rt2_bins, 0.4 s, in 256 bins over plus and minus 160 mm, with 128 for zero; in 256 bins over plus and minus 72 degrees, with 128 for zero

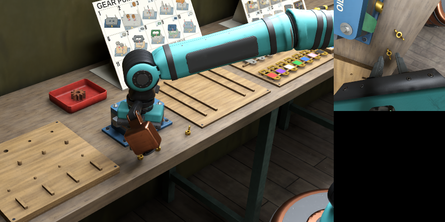R 737 -65 44, 0 0 -100, -92 38 0, 33. Camera 937 951 795, -22 -82 -53, -97 24 3

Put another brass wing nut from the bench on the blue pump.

0 128 127 114 128 128 130 179
